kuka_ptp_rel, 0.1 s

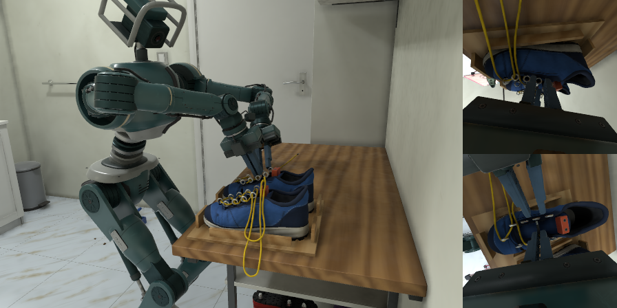R joints 101 44 -107 116 -104 58 -16, 475 -109 117, 35 25 -90, 93 1 37, 4. L joints 78 30 -88 106 69 -45 -18, 478 -52 114, 29 -64 -71, 93 1 38, 16. Torso joints 311. Base. Camera 802 -1015 435, -39 88 -27, 92 40 -3

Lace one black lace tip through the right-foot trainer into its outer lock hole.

R: PTP_REL {A1 -0.13, A2 -0.38, A3 0.05, A4 -0.40, A5 0.00, A6 -0.04, A7 0.01}
R: GRIP(0.3)
L: PTP_REL {A1 -0.14, A2 -0.15, A3 -0.06, A4 -0.43, A5 0.08, A6 0.19, A7 -0.33}
L: GRIP(10.5)
